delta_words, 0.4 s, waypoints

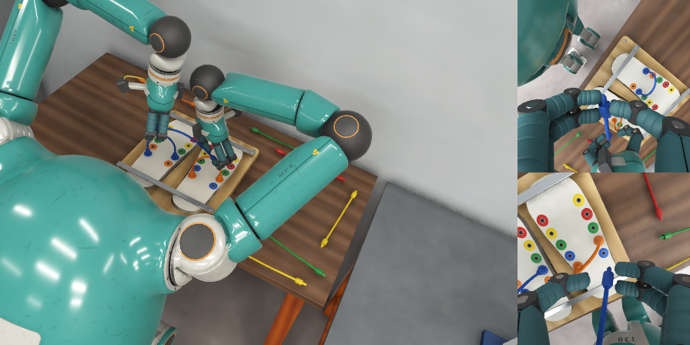R 19 835 732, 13 99 2, 64 -7 -77, 26, tips 0 -23 130, 12 20 131, -12 20 131. L -115 716 686, -14 99 -3, -13 1 99, 6, tips 0 14 129, 12 -10 130, -12 -10 130. Base. Camera 1752, 12 76 64, 99 -15 0

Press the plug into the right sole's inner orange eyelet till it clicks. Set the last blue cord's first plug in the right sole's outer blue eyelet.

R left 4 down 4 near 3 ccw 1 close 13t500506500i500492500m500492500 L right 0 close 6t500495497i500504498m500506497 B500500500
